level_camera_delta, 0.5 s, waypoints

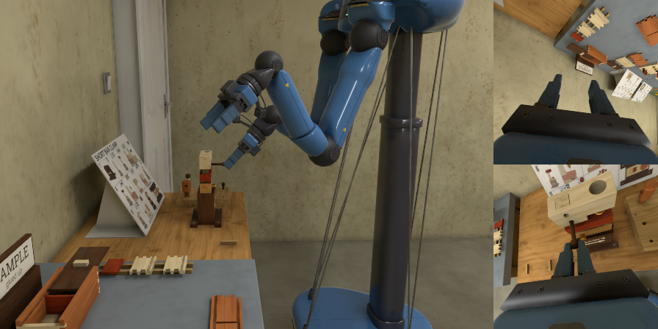R -62 338 1455, -68 71 -19, -4 22 97, 13. L -86 153 1098, -65 64 -41, 53 -1 -85, 52. Base. Camera 540, 0 23 97, 100 0 0

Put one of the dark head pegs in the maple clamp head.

R488500500500500500487 L500500500 B500500500
